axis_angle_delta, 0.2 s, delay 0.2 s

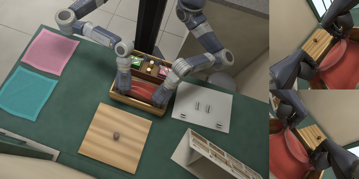R 519 48 122, 0 0 -100, 94 34 0, 2, tips 17 31 123, 21 47 125, 3 47 125, -13 47 122, -28 49 109. L 520 205 122, -1 0 -100, -94 35 1, 0, tips 16 -33 124, 22 -48 125, 3 -45 124, -12 -47 122, -28 -49 109. Base. Camera 891 154 1130, -36 -6 -93, -33 94 7

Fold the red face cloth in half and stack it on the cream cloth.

right position: -1.9 -0.2 -2.3; rotation: 0.55 -0.69 -0.48 0.1; gripper: 0.0; thumb: 0.2 3.5 -1.5; index: -0.4 -2.0 -1.0; middle: 0.2 -1.0 -0.6; little: 0.0 0.0 0.0
left position: -1.9 -0.1 -2.3; rotation: 0.24 -0.96 0.11 0.6; thumb: 0.4 -3.7 -1.8; index: -0.3 2.0 -1.1; middle: 0.3 0.8 -0.5; ring: 0.0 -0.1 0.0; little: 0.0 0.0 0.0
base: 0.0 0.0 0.0
